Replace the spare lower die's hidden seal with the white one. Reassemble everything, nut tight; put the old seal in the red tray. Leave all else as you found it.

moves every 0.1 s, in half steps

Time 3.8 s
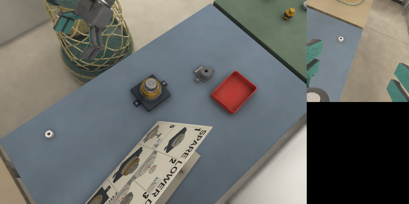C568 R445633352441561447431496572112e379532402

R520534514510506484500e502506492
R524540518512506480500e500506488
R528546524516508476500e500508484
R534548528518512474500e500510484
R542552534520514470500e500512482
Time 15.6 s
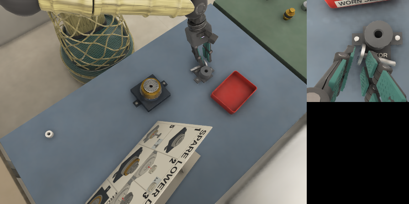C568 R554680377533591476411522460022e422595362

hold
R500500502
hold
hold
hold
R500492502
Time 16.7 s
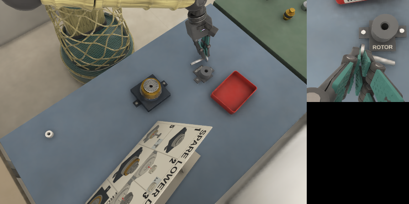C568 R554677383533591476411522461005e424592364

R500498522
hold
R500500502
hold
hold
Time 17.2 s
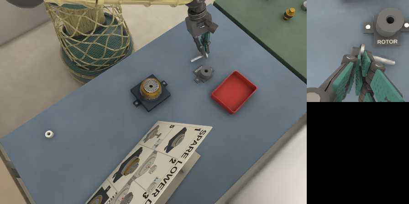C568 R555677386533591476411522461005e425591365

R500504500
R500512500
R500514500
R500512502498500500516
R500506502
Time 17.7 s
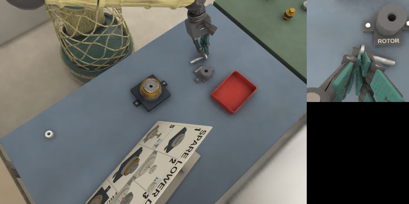C568 R554680386533591476411522461006e425592365

hold
hold
R498496500500500500503
R494482504
R490466508500500500507
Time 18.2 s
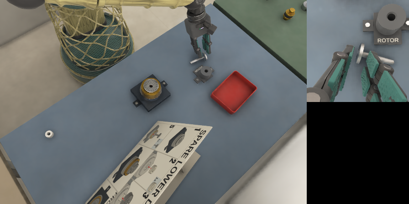C568 R554679386533591475411522460025e425591365

R490454508
R492452506500498500504
R498462504500488504500
R502478500496476512506
R508496496494458522500e514522496
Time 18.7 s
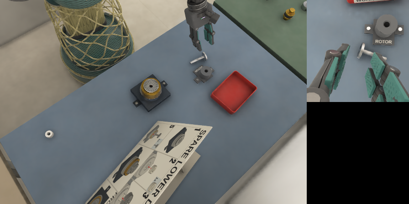C568 R552668387532592477414518452043e422587366

R514502494492440528506
R514506490492430530500
R514506492494428528507
R516506494496426528500
R516508492498424526506
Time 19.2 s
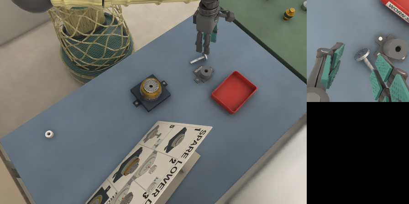C568 R556670385517598488459496409056e430596366

R516506492500422524500
R514506492502424522505
R514504492504428518500
R512506494506436516500
R508504496504454512500
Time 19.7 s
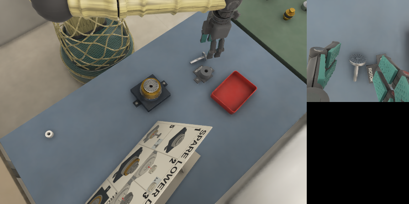C568 R560671383505600497522496402068e439606367

R506502498504470508500
R502498500502484504500
R500500498500496500503
R500500500
hold
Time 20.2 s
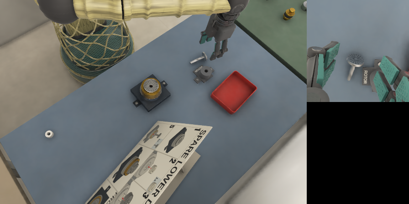C568 R561671383500600500541500409071e441608368

hold
hold
R502516502500500500485
R504532504
R504538502
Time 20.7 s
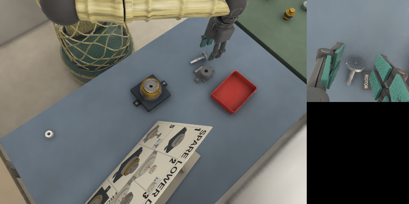C568 R561675383500600500541500409056e442609368

R502536500
R500532502
R500528502
R500516500
hold
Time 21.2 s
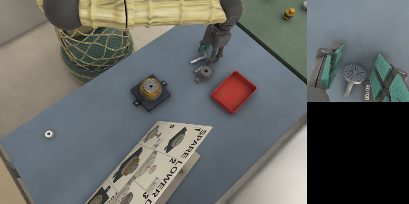C568 R562683383500600500541500409056e442613368

hold
R500498500500500500465
R500500500
hold
hold
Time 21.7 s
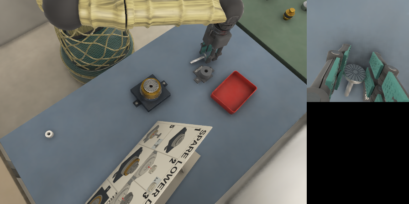C568 R562682383500600500541500409036e442613368

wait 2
R500492500
R500476500
R500456500
R500438502
R500432502
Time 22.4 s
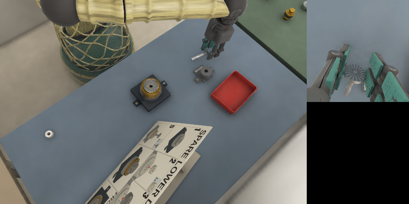C568 R562674383500600500541500409036e442609368

R500432502
R500446500
R500462500
R500480500
R500492500
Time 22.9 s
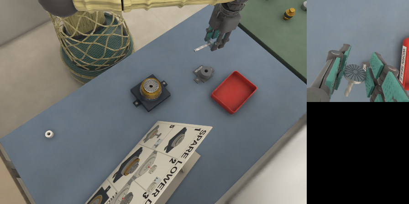C568 R562662383500600500541500409036e441603370

hold
hold
R500478502
R500456502
R500442498498502496500
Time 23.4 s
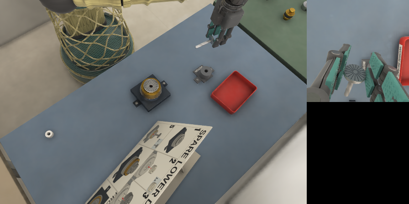C568 R562655383500600500541500409036e441601371

R500444494494506492500
R496460490492514484500
R496478486490518474500
R494492482488520468500
R494496480488522466500
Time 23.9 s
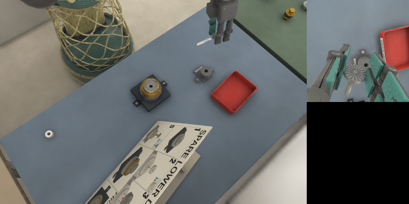C568 R561648380521597489524484404036e431593368

R494498482490522466500e440494468
R494498482492522466500e442496470
R494500480494522464500
R494498480494520462500
R494498482494520462500
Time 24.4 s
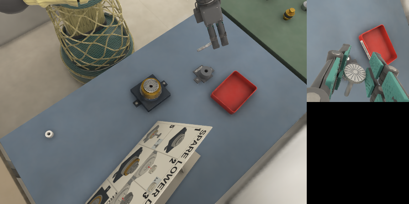C568 R560648375546586477500474403036e416591361

R494498480496520462500
R496498482496518462500
R494498482498516462500
R494498482500514460500
R494498482500514460500e462546468
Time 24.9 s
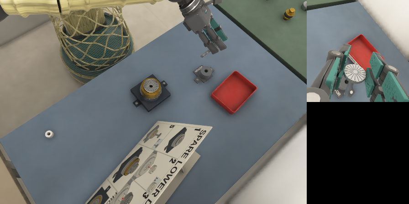C568 R558647370569564465474477406036e404593355

R492498482500514460500
R494500482502512458500
R494500482502510458500
R494500480502510460500
R494506484502508464500
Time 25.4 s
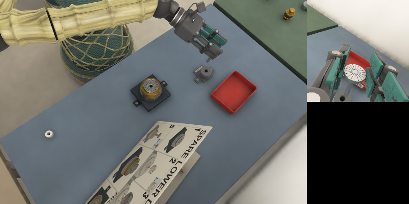C568 R556646364584533457457494410036e396612346

R496514488500504470500
R498530492500502482500
R500544496500502490500
R500544500
R500536500
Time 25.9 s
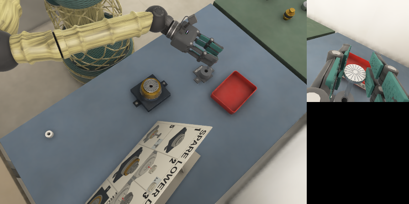C568 R556655363587522456455500411036e394629343

R500520500
hold
hold
hold
R502506500
R502512498
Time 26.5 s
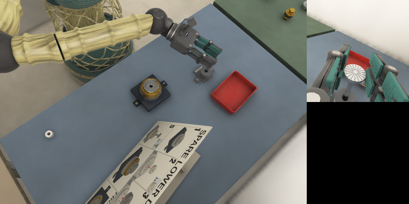C568 R556658362587522456455500411036e394631343

R502514498
R500514500
R500514502
R500514500
R502510500
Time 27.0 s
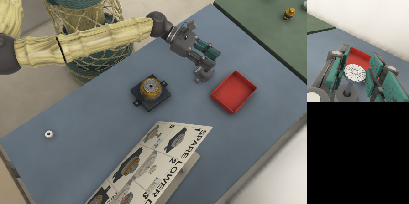C568 R556661362587523456455500411036e395634343

hold
hold
hold
hold
R500510500
R500520500
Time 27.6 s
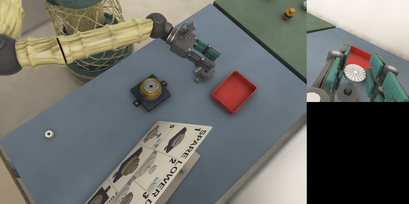C568 R556663362587523456455500411036e395635343

R502526500
R502522500
hold
hold
R502504500500500500520
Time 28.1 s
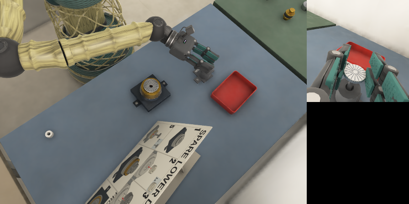C568 R556667362587522456455500411036e395638342

hold
hold
hold
R498496500
R500482500
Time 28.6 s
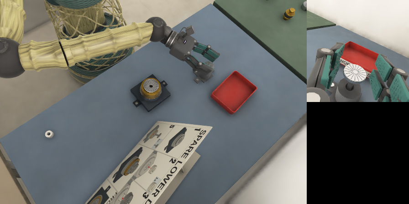C568 R556667362587522456454500411056e395638342

R498464498504500500503
R490462496516504502500
R478470492530508502505
R470478488544512504500
R464484484554516504500
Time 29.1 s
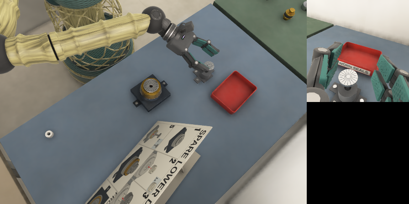C568 R551658360583535457448522417062e391632342

R460490482558522504500
R460494482558524506504
R460496482554526506500e476500496
R460498482552528508500
R460500482552532508500
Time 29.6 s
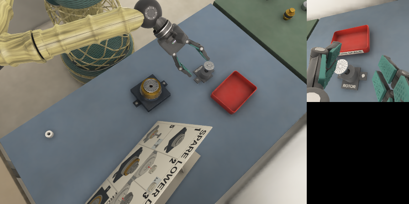C568 R541658356572558463432552449066e384630341

R460500482550534510503
R460500484548536510500
R460500484546538510500
R460502482544542512500
R460504482542542514503
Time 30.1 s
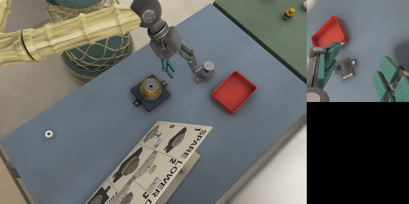C568 R528658350553581473418556508072e381629341

R460504482540544516500
R460502482538546516500e508496502
R460504482534548518500e510496502
R460508482532548518505e510492502
R460506484528550520500e508490502
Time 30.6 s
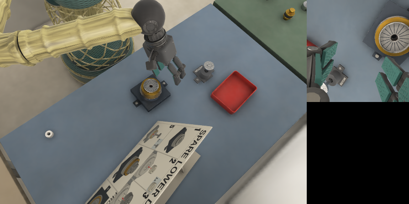C568 R518659346532593484424536555077e381628341

R460508484526550522500e510494502
R460512482524552522503
R460516482522552524507
R462522484518548524500
R468528486512542520500
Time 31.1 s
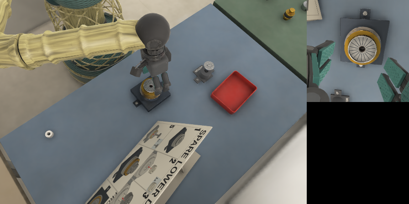C568 R506663341506600498459505591084e383626341

R478538490508528514500
R488544494504514510500
R496542496e502522498
R500532500500502502500e500522498
R500518500
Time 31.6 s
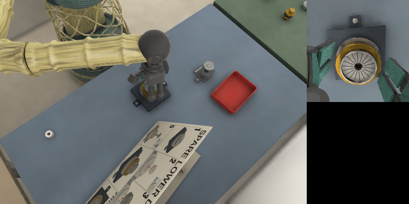C568 R503674340500600500469499595084e384631341

hold
hold
R500500502500500500469
hold
hold
hold
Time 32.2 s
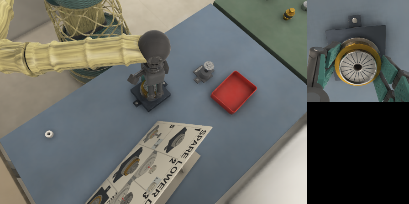C568 R503674340500600501469499595068e384631341

R500500498498496500500
R500500498498472500500
R500500498500446500500
R500500498500422498500e500508498
R502500498500406498500
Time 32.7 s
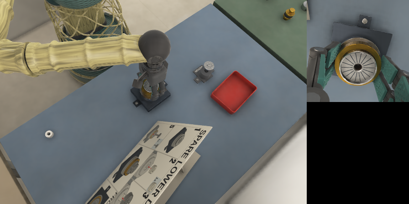C568 R503674341500600500436500577068e384631341

R502500498500400500500
R502500498500398500500e500510500
R502500498500398500500
R502500498500398500500
R502500498500398500500e500506500
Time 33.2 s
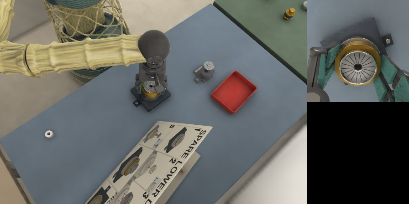C568 R503674341500600500400500492068e384632341

R502500498500400498500
R502500498500398498500
R504500498500396498500e504506500
R504500498500398498500
R504500498500398498500e504506500
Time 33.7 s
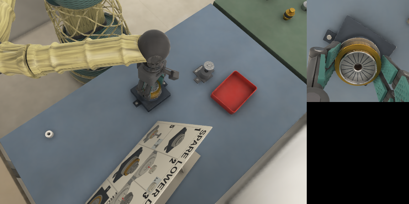C568 R503673340499600500450500414068e384634341

R504500498500398500500
R504500500502398500500e504506500
R504500500502400500500
R504500500502398498500e502508498
R504500500502396500500
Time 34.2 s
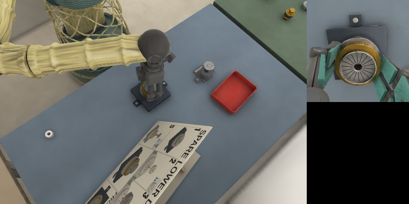C568 R503673340500600499542499409068e384635341

R504500500502396500500e500508500
R504500500502398500500
R504500500502398500500
R504500500502398502500e502508500
R504500502502398502500
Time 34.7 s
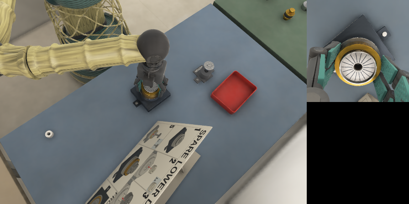C568 R503673340501600499599499484068e384636341

R504500502502398502500
R502500502500396502500e506502502
R502500502500398502500
R502500502500398502500
R502500502500400502500e504502500
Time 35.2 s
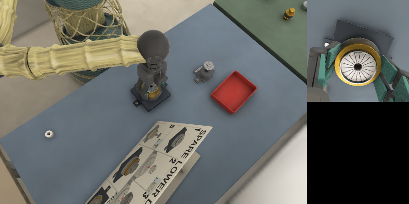C568 R503673340500600500570499571068e384637341

R502500500500408502500
R502500500500426500500
R502500500498454500500
R502500500498482500500
hold
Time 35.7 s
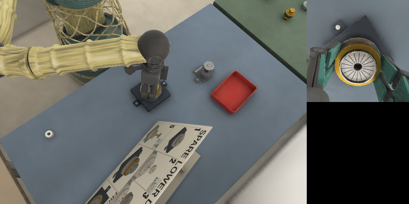C568 R503673340500600500521500598068e384637341

hold
R502500500498500500514
hold
hold
hold
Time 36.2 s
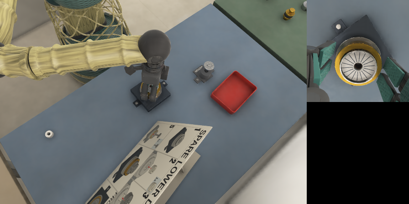C568 R504673340500600500520500598082e384637341

R500498502500508500500
R500500500500532500500e502504500
R500500500500560500500e496492500
R500500500500582500500e490438504
R500496500500594500500e490426506
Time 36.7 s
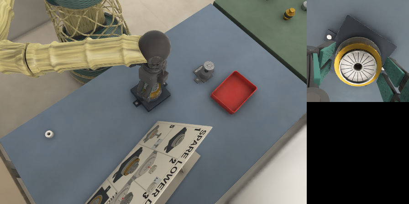C568 R503674340500600500565500576082e384631341

R500494502500600500500
R500500500500602500500
R500500498500600500500e496494500
R500498500500600500500
R500500502498600500500
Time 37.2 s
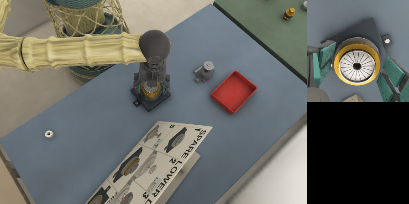C568 R503673340500600500600500498082e383625342

R500500500498600500500e498496500
R500498500500602498500
R500500500500600498500
R500500502500600500500
R500498502500600500500
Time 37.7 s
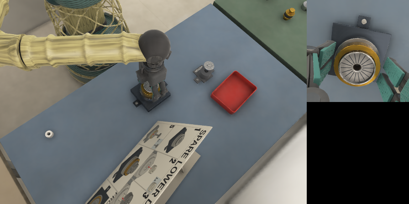C568 R503673340500600500548500412082e383622342

R500498500500600500500e500492502
R500500500500602500500
R500500500500602500500
R500498500500600500500
R500498502500600500500e500488502
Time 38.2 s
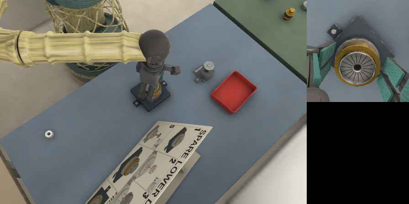C568 R503673340500600500463500407082e383618343

R502500502500600500500
R502500500500602500500
R500498500498602500500e498486504
R500498500498600500500
R500500500500600500500
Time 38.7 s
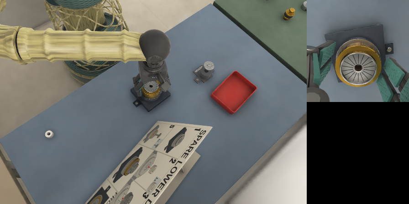C568 R503673340500600500403500477082e383614344

R500498502500600500500e500488502
R500498502500600500500
R500500500500600500500
R500500500500600500500
R502498502500600500500
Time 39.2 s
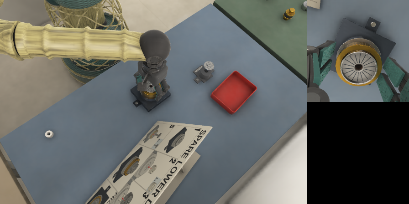C568 R503673340500600500432500573082e383609345

R500498500500586500500e500486504
R500500500500570500500
R500500500500540500500
hold
hold
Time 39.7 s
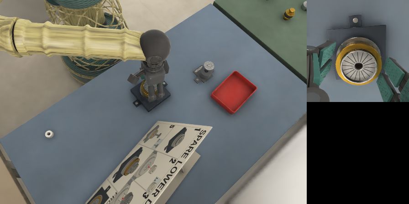C568 R504673340500600500469500595082e383606346

R500500500500500500500
hold
R500500500498500500471
hold
R500498502500500500500
hold
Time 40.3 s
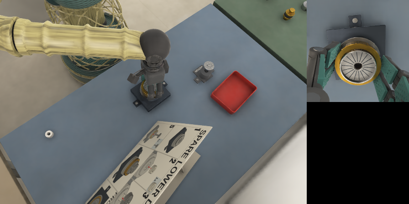C568 R503673341500600500469500595069e383606346

R500500498500496500500
R500500498500476500500
R500500498500450500500
R502500498500424500500e498520494
R502500498500406500500
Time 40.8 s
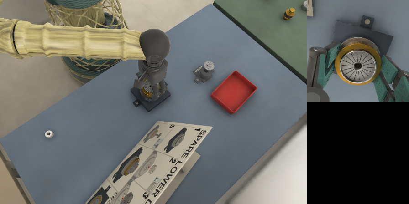C568 R503673341500600500431500572069e383608345

R502500498500400500500
R502500498500398500500e500522494
R502500498500398500500
R502500498500398500500
R502500498500396500500
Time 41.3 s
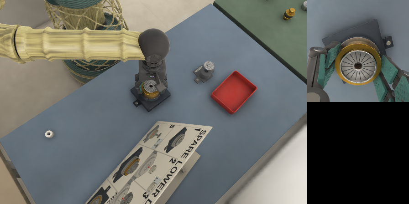C568 R503673341500600500401500484069e382613344

R502500498500398500500e502520496
R504500498500400500500
R504500498500398500500
R504500498500396500500e504520496
R504500498500398500500
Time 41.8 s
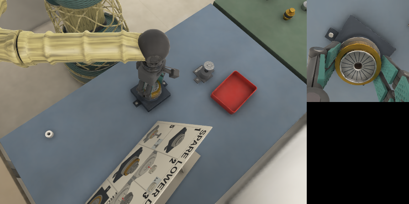C568 R503673341500600501448500415069e382618343

R504500498500398500500
R504500498500398498500
R504500500500398498500e502514498
R504500500500396498500
R504500500500398500500
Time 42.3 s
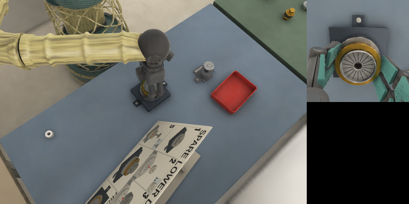C568 R503673340500600500540500408069e382621342

R504500500500398500500e502514498
R504500500500398500500
R504500502502398500500
R504500502502396500500e502514498
R504500502502396500500
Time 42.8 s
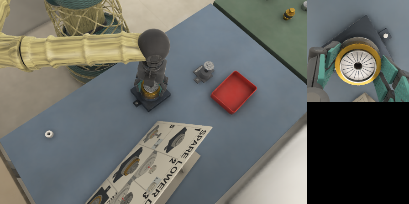C568 R503673340500600500600500491069e383624342

R504500502502398500500
R504500502500398500500e504514498
R502502502500398500500
R502500502500398500500
R502500502500398500500e504514498
